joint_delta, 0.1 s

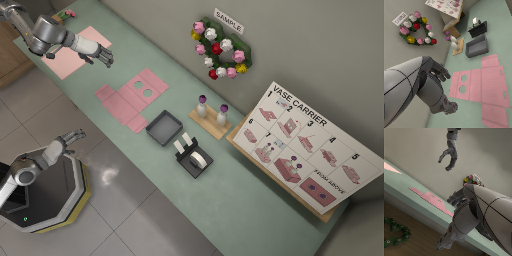R joints -11 23 -38 120 -22 -23 34, 493 -88 855, 58 30 -75, 67 35 66, 100, tips 9 -7 133, 25 109 136, 6 109 135, -11 110 131. L joints 61 51 -58 111 44 -71 44, 707 150 1039, 12 11 -99, -90 44 -6, 64, tips 12 -11 134, 25 -91 135, 6 -93 135, -11 -93 131. Torso joints 760. Base. Camera 858 -641 1930, 13 38 -91, 95 -32 0

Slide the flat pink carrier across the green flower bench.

R497492503484496515498501t500500500i500500500m500501500r500501500 L487469470422476590422499t500501500i500499500m500501500r500500500 B500500500
